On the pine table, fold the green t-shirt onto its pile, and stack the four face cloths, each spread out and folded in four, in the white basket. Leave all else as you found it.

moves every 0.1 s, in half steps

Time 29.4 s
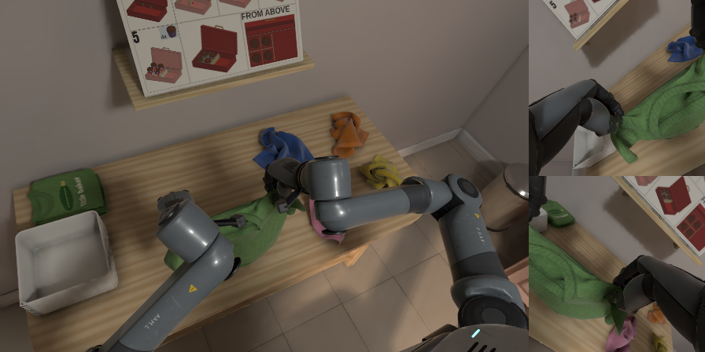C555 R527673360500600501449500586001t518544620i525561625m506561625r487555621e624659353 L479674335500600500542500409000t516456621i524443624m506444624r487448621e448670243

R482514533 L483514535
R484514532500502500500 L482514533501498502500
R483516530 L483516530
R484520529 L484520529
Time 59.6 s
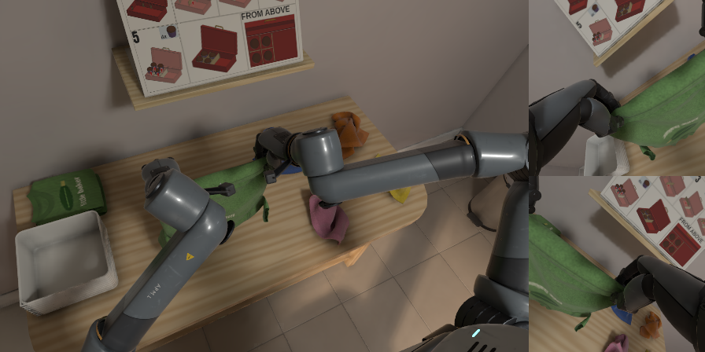C555 R520662370495599510451489587000t517542621i524558624m506560624r487554621e625601337 L472662345495599510547511412001t518458622i525441625m506442624r487447621e451670254

R522514458494500497500e516494491 L520516459495500496500e489498469
R521516460494500497500 L521516460494500497500e485484465
R520516466495500496500t505530484 L519516464495500498500e489488472
R516516471496500498500 L516516471495500498500
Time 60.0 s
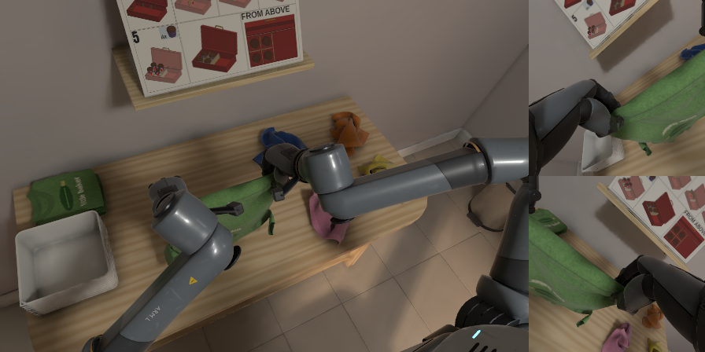C555 R524665362497600506451493587000t516542622i524558624m506560624r487554621e628600335 L476665336496600507547507412001t518458622i525441625m506442624r487447621e449669247

R511516480496500498500 L511516480496500498500
R507516489 L507514489
R501514497 L502514499
R497512506 L495514507
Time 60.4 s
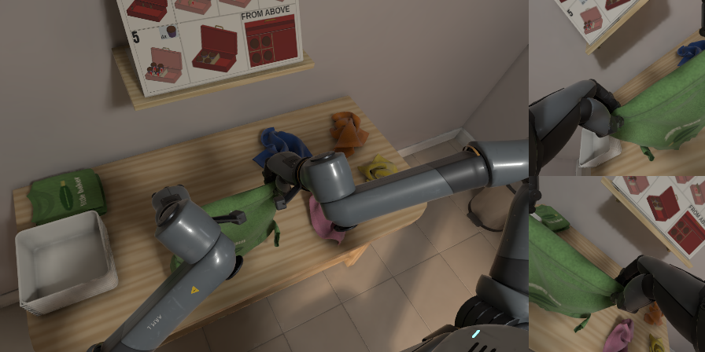C555 R525668360498600505451495587000t516542622i524558624m506560624r487554621e629601336 L477668334497600506547506412001t518458622i525441625m506442624r487447621e449671245

R493512516 L490512515
R489514522 L489512520
R485514527501500502500 L487512526
R484512528 L484512529
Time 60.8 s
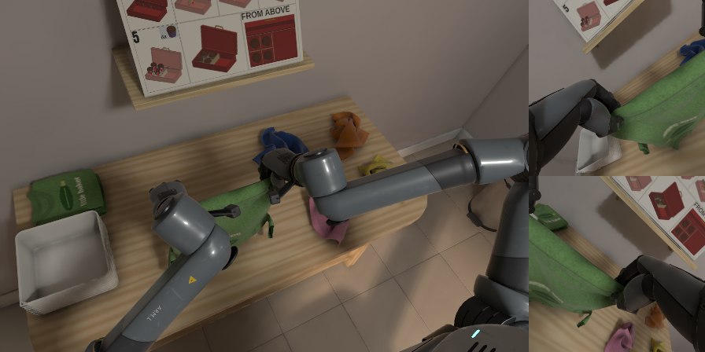C555 R522671365497600505451494587000t516542622i524558624m506560624r487554621e626602337 L475671339497600505547506412000t518458622i525441625m506442624r487447621e449671246

R484512528 L484512529501500502500
R486514528503500501500e483504507 L486514528503500501500
R486516528e483504507 L485516527503500501500
R485518527e483508510 L485518527503500501500
